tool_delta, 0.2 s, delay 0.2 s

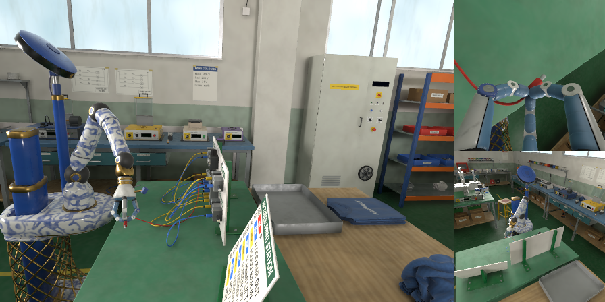R -383 562 1003, 14 87 -47, -71 -25 -66, 2, tips 0 -9 133, 7 4 130, -8 6 133. Base. Camera 647, 1 24 97, 100 -4 0

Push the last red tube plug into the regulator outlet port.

R460486452511501483498t500503498i500500501m505496496 B500500500
